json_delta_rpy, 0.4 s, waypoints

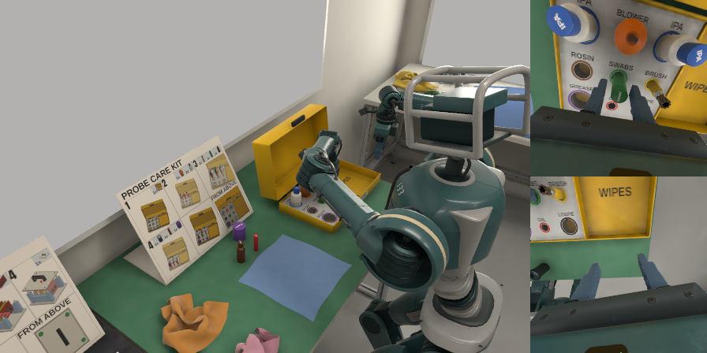R 336 -366 984, 2 -1 -100, 20 -98 1, 61. L 444 -170 874, 1 -1 -100, 0 -100 1, 37. Base. Camera -109 932 1753, 49 -67 -56, -81 -59 0

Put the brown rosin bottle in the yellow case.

{"right": {"position": {"x": 0.0, "y": -0.1, "z": -0.1}}, "left": {"position": {"x": 0.1, "y": 3.7, "z": 57.8}, "rotation": {"roll": 0.3, "pitch": -0.4, "yaw": 0.0}}}
